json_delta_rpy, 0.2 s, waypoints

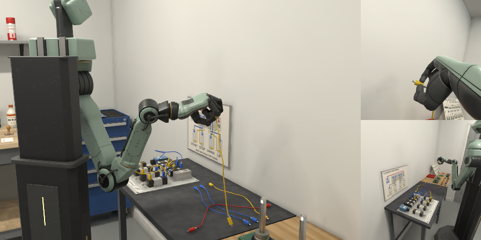R 63 -592 415, 45 -67 -59, 3 -65 76, 0, tips 24 41 129, 25 67 131, 8 54 75, -14 52 67. Base. Camera -1187 -768 651, 95 24 -19, 25 -97 0

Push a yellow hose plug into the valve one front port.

{"arm": {"position": {"x": 1.2, "y": -0.4, "z": 5.2}, "rotation": {"roll": -0.6, "pitch": -0.1, "yaw": -0.1}, "thumb": {"thumb_x": 1.2, "thumb_y": 8.0, "thumb_z": -3.5}, "index": {"index_x": 1.1, "index_y": -6.0, "index_z": -3.0}, "middle": {"middle_x": 0.0, "middle_y": 0.0, "middle_z": -0.1}, "ring": {"ring_x": 0.0, "ring_y": 0.0, "ring_z": 0.6}}, "base": {"forward": 0.1, "left": 0.0, "turn_left": 0.0}}
